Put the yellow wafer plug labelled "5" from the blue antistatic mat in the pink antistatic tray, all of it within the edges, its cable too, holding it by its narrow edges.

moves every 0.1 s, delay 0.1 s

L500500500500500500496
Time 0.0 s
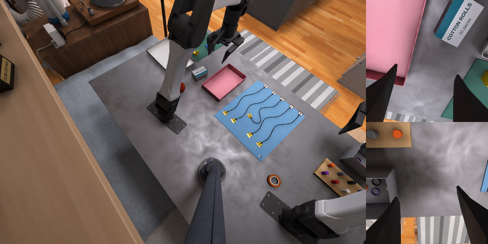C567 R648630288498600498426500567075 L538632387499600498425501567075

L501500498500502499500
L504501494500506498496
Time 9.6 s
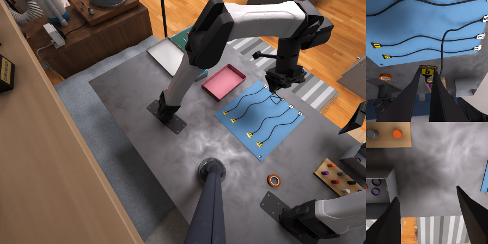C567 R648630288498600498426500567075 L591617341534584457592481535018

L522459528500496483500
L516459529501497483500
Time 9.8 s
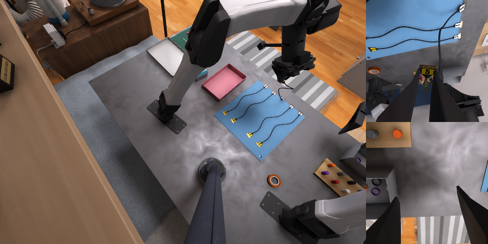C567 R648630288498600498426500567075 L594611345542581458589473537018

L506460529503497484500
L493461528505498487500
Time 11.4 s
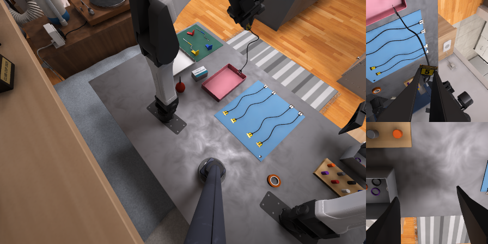C567 R648630288498600498426500567075 L555588378562578487577445533018

L495499502501500500500
hold
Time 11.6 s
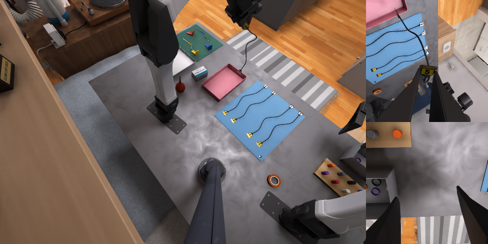C567 R648630288498600498426500567075 L554588378562578487577445533018

hold
hold
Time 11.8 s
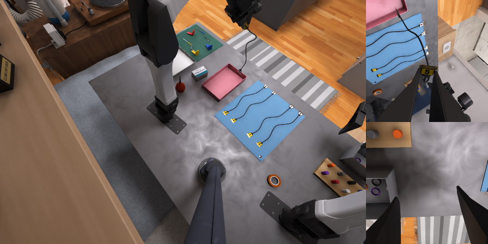C567 R648630288498600498426500567075 L554588378562578487577445533018

hold
hold
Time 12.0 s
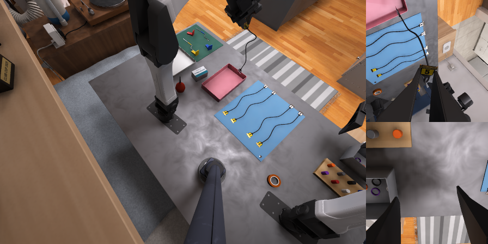C567 R648630288498600498426500567075 L554588378562578487577445533018

hold
hold
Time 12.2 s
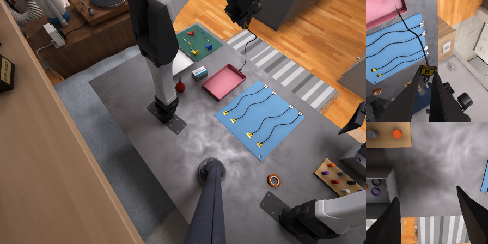C567 R648630288498600498426500567075 L554588378562578487577445533018

L497503498500499502500
L495508497499498504500
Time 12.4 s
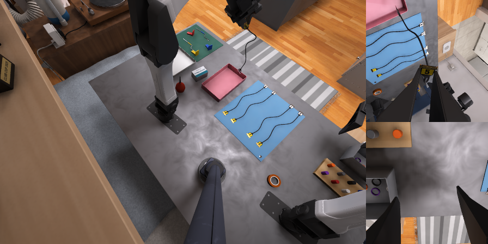C567 R648630288498600498426500567075 L554588378561578487577445533018

L493514497498497507500
L492520494498497509500
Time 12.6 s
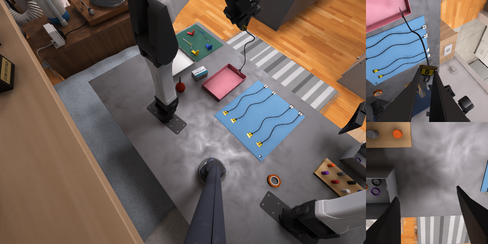C567 R648630288498600498426500567075 L553591378558581487579449535018

L490526490497496512500
L486531488496494515500
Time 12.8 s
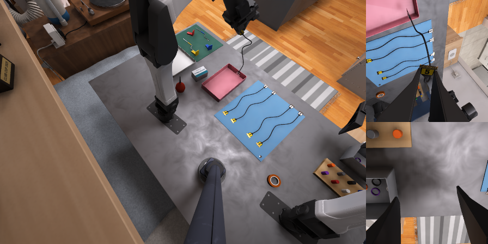C567 R648630288498600498426500567075 L551596376552585487581456538018

L483532484496494515500
L479532479495495514500
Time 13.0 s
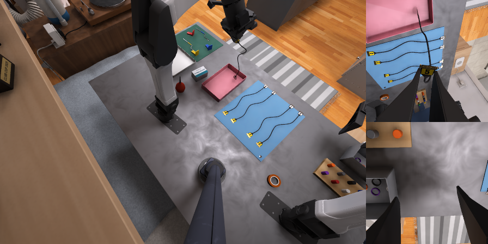C567 R648630288498600498426500567075 L548602373543589486584466543018

L475531475494496512500
L473531474493497511500
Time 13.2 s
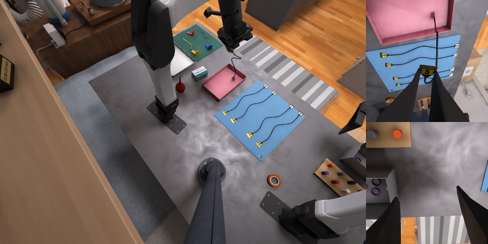C567 R648630288498600498426500567075 L543609368535592484585476546018

L475535474491498510500
L479538478491498510500
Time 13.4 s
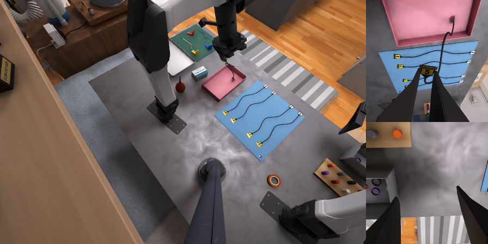C567 R648630288498600498426500567075 L537617362527593477586487549018

L485541487491499510500
L492542495492500511500
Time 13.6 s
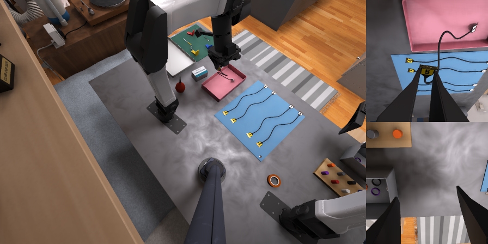C567 R648630288498600498426500567075 L534626360521594471586497550018

L499545501493501511500
L502548506493501511500
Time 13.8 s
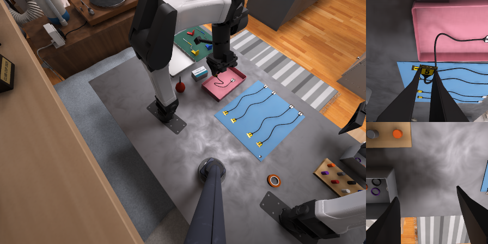C567 R648630288498600498426500567075 L534632360515594468587503550018

L502547506494502510500
L502543505496503508500
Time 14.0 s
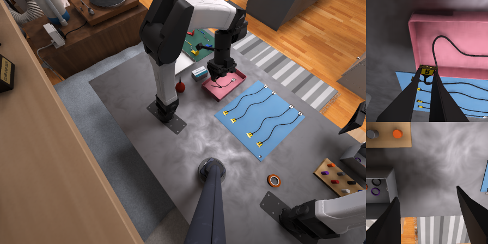C567 R648630288498600498426500567075 L535641361508593463587511549018

L500535503498502505500
L499526502499502503500
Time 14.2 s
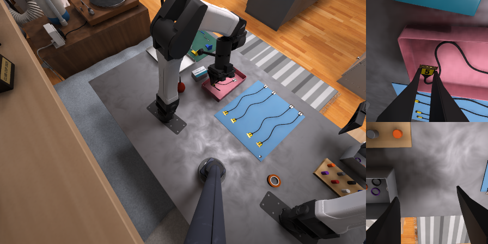C567 R648630288498600498426500567075 L535650362504592462587516547018

L499518501500502502500
L499511500500502501500
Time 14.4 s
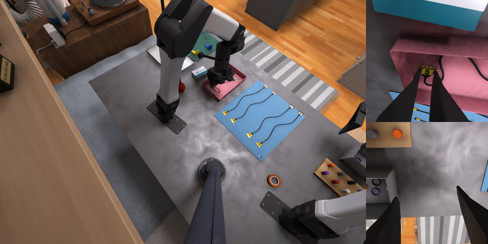C567 R648630288498600498426500567075 L535652362502592462587517546018

L499506500
hold
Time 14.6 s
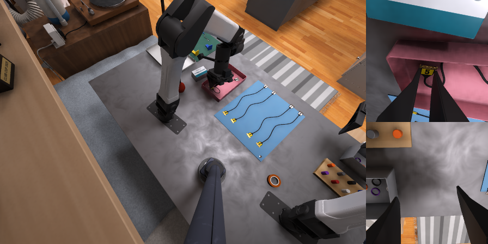C567 R648630288498600498426500567075 L535653362502592461587517546018

hold
hold
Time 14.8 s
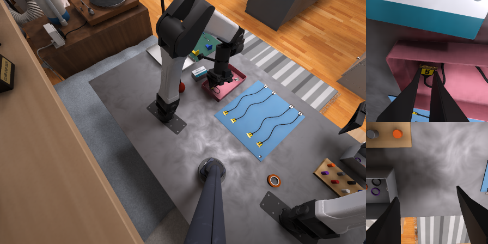C567 R648630288498600498426500567075 L535653362502592461587517545018

L500504501
L500506501500501500509
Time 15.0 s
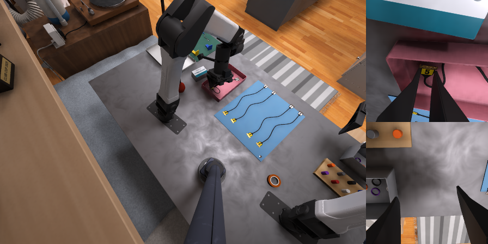C567 R648630288498600498426500567075 L535653362502592461587517546018

hold
hold
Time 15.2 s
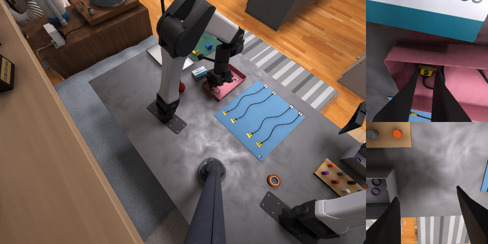C567 R648630288498600498426500567075 L535654362502592461588517545027

hold
L500501501
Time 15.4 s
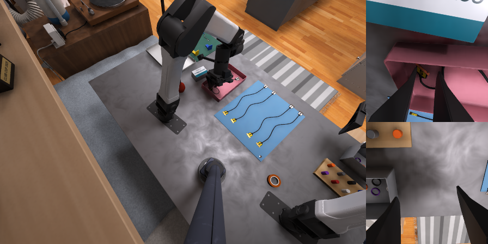C567 R648630288498600498426500567075 L534654362502592461587517545027

L500493501
L500484502
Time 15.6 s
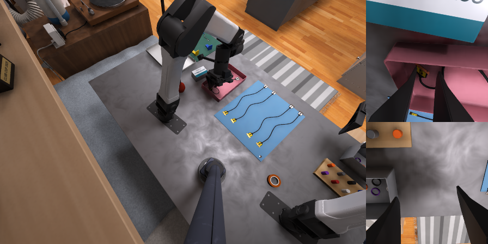C567 R648630288498600498426500567075 L534653362502592461587518545027

L501474504
L502468505
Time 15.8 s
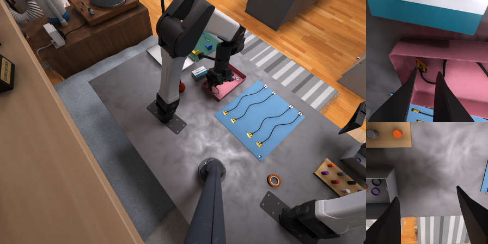C567 R648630288498600498426500567075 L535647363501592461588518545027

L501464506502500499500
L500463506502500499500
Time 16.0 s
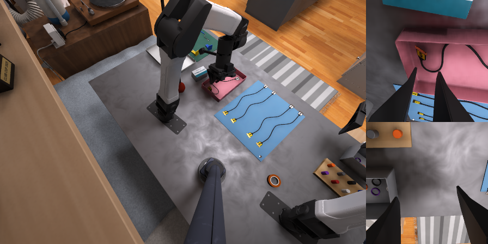C567 R648630288498600498426500567075 L535642363502592461588517545027

L499470505
L499480504
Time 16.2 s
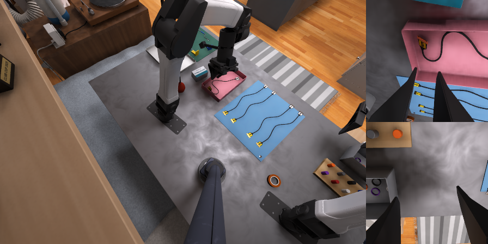C567 R648630288498600498426500567075 L535636364503592462588516545027

L498489502
hold
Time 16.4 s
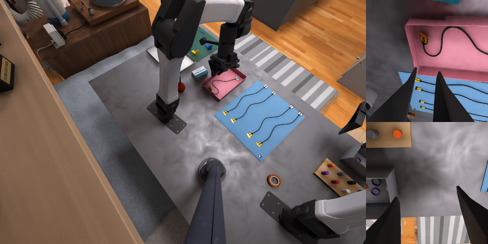C567 R648630288498600498426500567075 L535634365503592462588516545027

hold
hold
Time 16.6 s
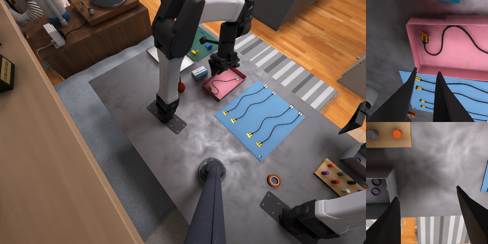C567 R648630288498600498426500567075 L535634364502592462588516545027

hold
hold
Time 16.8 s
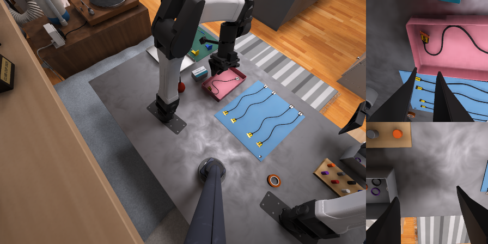C567 R648630288498600498426500567075 L535634364502592462588516545027

hold
hold
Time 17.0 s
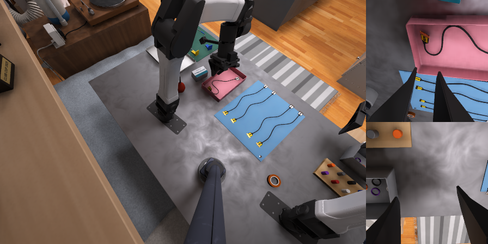C567 R648630288498600498426500567075 L535634364502592462588516545027

hold
hold
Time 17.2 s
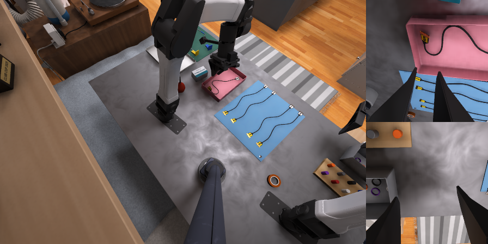C567 R648630288498600498426500567075 L535634364502592462588516545027

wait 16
L499498502
done
